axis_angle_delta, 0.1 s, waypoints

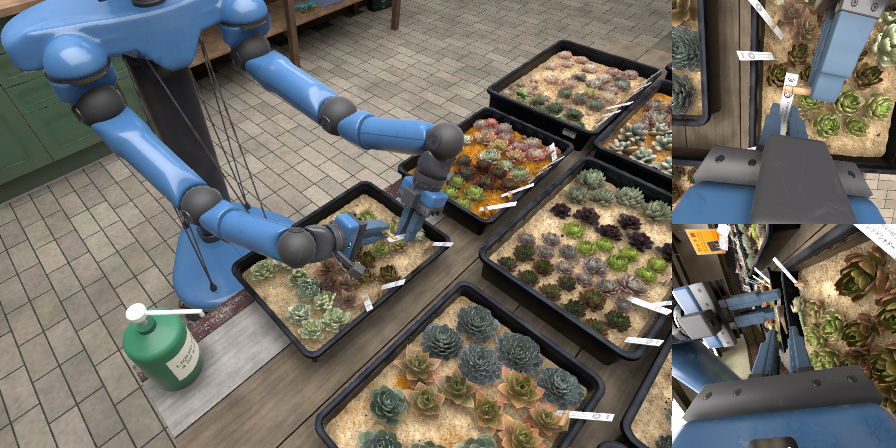R 719 147 143, 7 92 -38, 4 -38 -92, 17. L 760 192 135, 6 -42 -91, -99 5 -9, 14. Camera 1150 -286 839, -54 39 -74, 62 79 -3

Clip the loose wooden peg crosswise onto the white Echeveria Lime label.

right position: -1.3 -0.9 0.5; gripper: 4.0
left position: 0.0 0.0 0.0; rotation: 0.19 0.16 0.97 1.0; gripper: 1.2
